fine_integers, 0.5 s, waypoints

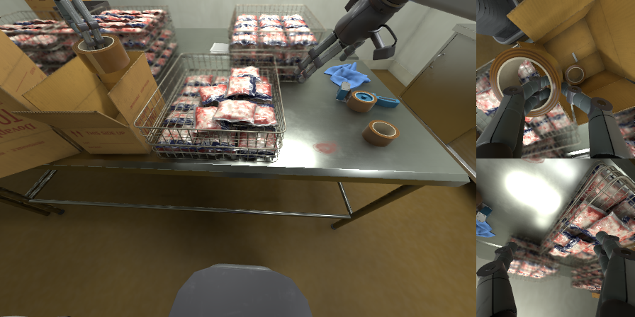R 629 -186 301, 48 16 -87, -49 86 -12, 123, tips 0 -70 146, 12 70 147, -12 70 147. L 659 418 333, -8 -3 -100, 51 86 -7, 10, tips 0 14 144, 12 -12 147, -12 -14 146. Camera 189 5 484, 59 4 -80, 5 -100 -1
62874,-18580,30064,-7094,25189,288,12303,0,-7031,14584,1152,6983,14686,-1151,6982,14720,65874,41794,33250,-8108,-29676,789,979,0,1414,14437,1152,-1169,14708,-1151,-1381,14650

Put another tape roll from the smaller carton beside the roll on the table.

60658,-2853,36686,-12693,23448,1084,12273,0,-7021,14589,1152,6974,14694,-1152,6952,14719,64840,21098,33111,-8500,-29987,2874,0,0,-637,13371,1152,820,13723,-1152,304,13849
